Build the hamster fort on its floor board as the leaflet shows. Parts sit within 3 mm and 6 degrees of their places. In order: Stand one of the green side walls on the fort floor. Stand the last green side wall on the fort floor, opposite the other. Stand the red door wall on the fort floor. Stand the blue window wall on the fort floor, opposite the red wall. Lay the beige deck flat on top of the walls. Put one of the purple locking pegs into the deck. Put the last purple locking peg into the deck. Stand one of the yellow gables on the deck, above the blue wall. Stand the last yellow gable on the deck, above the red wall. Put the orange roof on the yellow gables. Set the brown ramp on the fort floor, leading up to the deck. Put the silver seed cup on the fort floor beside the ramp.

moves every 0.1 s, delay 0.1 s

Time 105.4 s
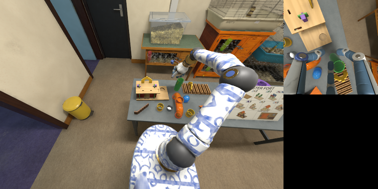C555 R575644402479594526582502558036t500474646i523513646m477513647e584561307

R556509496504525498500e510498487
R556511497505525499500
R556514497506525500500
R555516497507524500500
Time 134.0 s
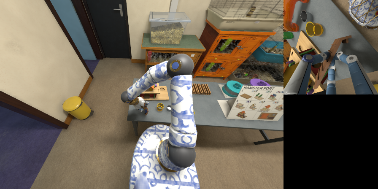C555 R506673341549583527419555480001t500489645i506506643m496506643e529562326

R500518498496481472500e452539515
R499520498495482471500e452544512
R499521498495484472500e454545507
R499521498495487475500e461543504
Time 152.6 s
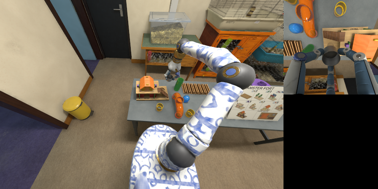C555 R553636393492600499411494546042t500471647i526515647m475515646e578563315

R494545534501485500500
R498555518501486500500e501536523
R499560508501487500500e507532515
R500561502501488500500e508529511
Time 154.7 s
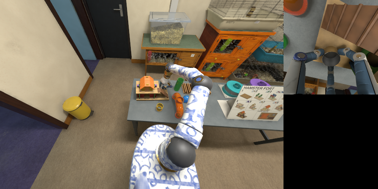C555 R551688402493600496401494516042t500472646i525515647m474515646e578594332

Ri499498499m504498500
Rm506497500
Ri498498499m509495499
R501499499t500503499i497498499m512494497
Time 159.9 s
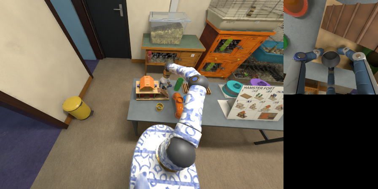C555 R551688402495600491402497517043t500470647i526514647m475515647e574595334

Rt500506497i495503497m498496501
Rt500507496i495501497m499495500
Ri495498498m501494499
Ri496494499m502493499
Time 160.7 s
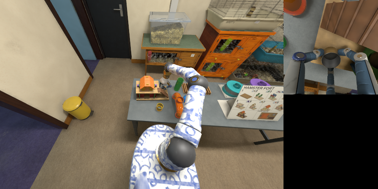C554 R551689403495600493402496517042t500471645i525515646m475514646e575596335

Rt500501502i500498501m501500501
Rt500502503i499497502m502499502
Rt500503503i498496502m503499502
Rt500496502i503500501m496503501
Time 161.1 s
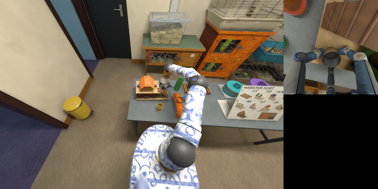C554 R551689403496600493402497517043t500472648i527515648m475516647e575595335

Rt500492501i505501499m491504500
Rt500487498i506503497m489504498
Rt500485497i505504497m489504498
Rt500484498i500502499m487505499
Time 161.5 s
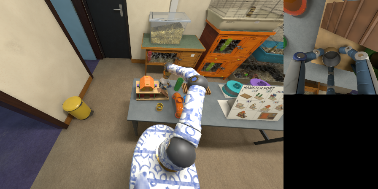C554 R551689403496600492401497517053t500466645i532517646m471517644e574596335

Rt500486499i498500500m486506501
hold
hold
Rt500500501i499499501m508497504
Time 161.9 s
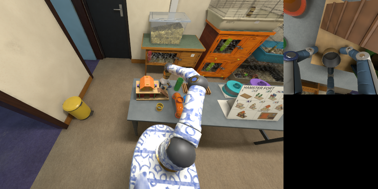C554 R551689403496600492402497517064t500453644i530517646m467519643e574596335

Rt500502501m509497503
Rm509497503
Ri499500500m510498503
Rm510498503
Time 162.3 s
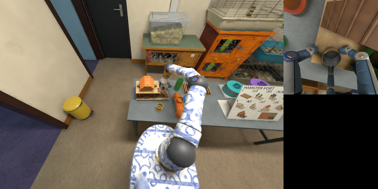C555 R551689403495600493402496517058t500455645i530517647m473516645e575596334

R500503498t500502502i507505500m490505502
R501493498t500497501i512507499m479510500e501500500
R501478499t500497501m475512499e501491497
R501461500m485507499e500482495
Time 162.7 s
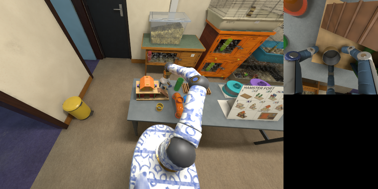C555 R551685403495600492402497517076t500453646i539523647m460523647e575594333

R500451500m497501500
R500447500m503498500
R500447499
R499450494
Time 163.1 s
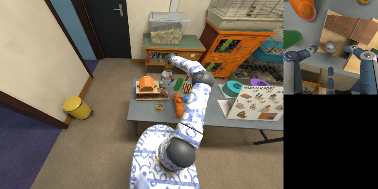C555 R552664403495600492402497517080t500453646i542524646m457524646e574583330

R498457488
R499474481e509479484
R498490478
R499499485
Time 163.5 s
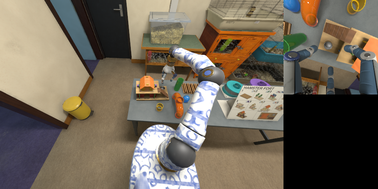C555 R551651396496600492401497517080t500453646i542524646m458524646e577574324

R499501494
hold
hold
hold
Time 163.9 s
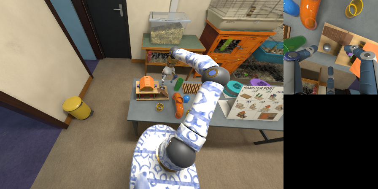C555 R551652394495600492402497517080t500453646i542524646m458524646e577573323

hold
hold
hold
hold
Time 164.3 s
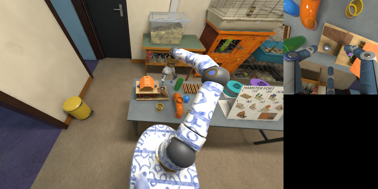C555 R551652394495600491402497517080t500453646i542524646m458524646e577573323

hold
hold
hold
hold
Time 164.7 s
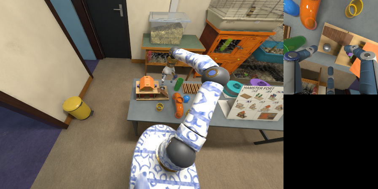C555 R551652394495600491402497517080t500453646i542524646m458524646e577573323

done
